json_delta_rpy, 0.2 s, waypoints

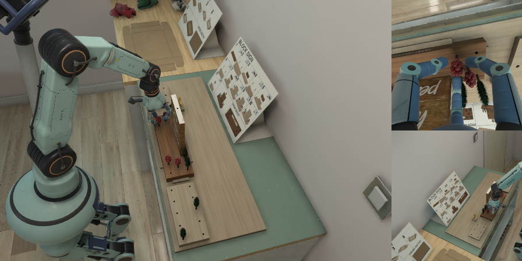R 351 198 92, 9 0 -100, 65 76 5, 35, tips 0 -26 146, 22 13 146, -22 13 146. Base. Camera 257 -720 1033, 18 64 -74, 97 -25 2

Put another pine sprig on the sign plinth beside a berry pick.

{"arm": {"position": {"x": -1.4, "y": 0.0, "z": 21.5}, "rotation": {"roll": 0.0, "pitch": -0.1, "yaw": 0.0}, "grip": 0.18, "thumb": {"thumb_x": 0.0, "thumb_y": 6.0, "thumb_z": -1.6}, "index": {"index_x": -7.5, "index_y": -4.2, "index_z": -2.7}, "middle": {"middle_x": 6.9, "middle_y": -3.7, "middle_z": -2.6}}}
